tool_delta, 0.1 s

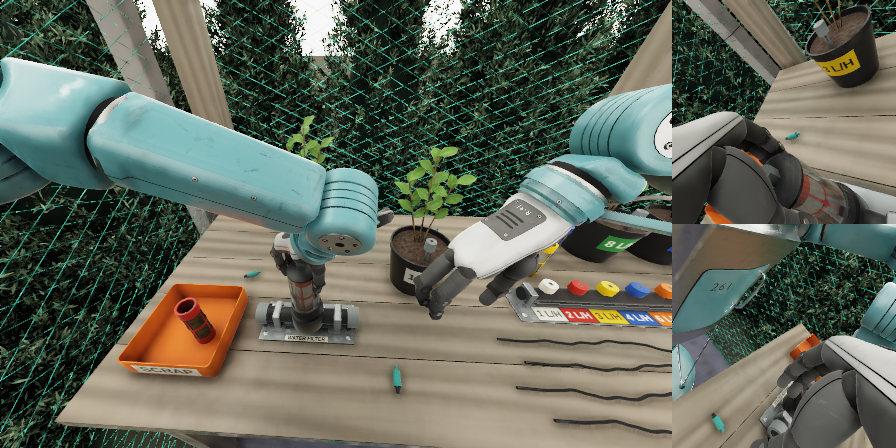R 157 248 161, 0 100 0, -98 0 -18, 58, tips 15 10 125, 21 83 126, 4 83 126. L -61 324 264, 0 100 0, 75 0 -66, 55, tips 15 -11 125, 21 -82 126, 4 -81 125. Base. Camera 482, 0 61 79, 100 0 0

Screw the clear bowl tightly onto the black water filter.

R500500500500500500500t500501500i500500500m500500500 L501501499500500467499t500500500i500500500 B500500500
